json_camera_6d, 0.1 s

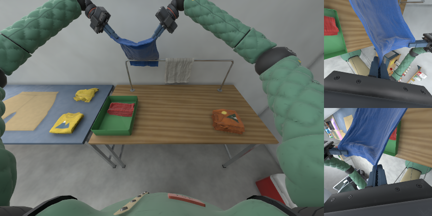R -40 -386 590, -66 66 35, 70 40 59, 3. L -255 -385 590, 66 66 36, 71 -40 -58, 3. Base. Head 0 46. Camera 732, 0 -69 -73
{"right": {"position": [-0.040, -0.386, 0.590], "rotation": [-0.250, -0.633, 0.733, 0.704, 0.401, 0.586], "gripper": 0.003}, "left": {"position": [-0.255, -0.385, 0.590], "rotation": [0.238, -0.634, 0.736, 0.711, -0.402, -0.576], "gripper": 0.003}, "base": [0.000, 0.000, 0.000], "head": [0.000, 0.803]}

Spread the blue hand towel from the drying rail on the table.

{"right": {"position": [-0.038, -0.409, 0.562], "rotation": [-0.250, -0.619, 0.745, 0.705, 0.411, 0.578], "gripper": 0.003}, "left": {"position": [-0.253, -0.409, 0.561], "rotation": [0.238, -0.621, 0.747, 0.711, -0.413, -0.569], "gripper": 0.004}, "base": [0.000, 0.000, 0.000], "head": [0.000, 0.802]}
